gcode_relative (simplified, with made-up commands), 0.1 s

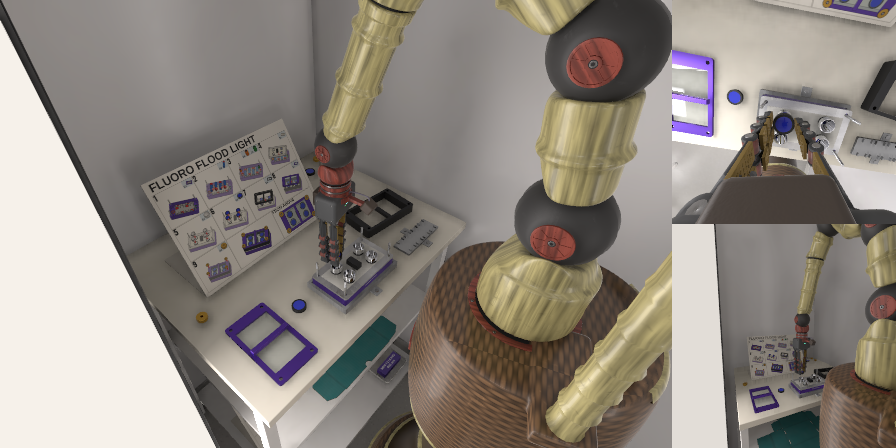R 423 -105 109, 0 1 -100, -12 -99 -1, 33. Base. Camera 166 514 775, 29 -70 -66, -93 -38 0

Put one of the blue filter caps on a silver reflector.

G91 G1 X-0.3 Y-0.3 Z-4.6 A0.0 B0.0 C0.0 S23.8
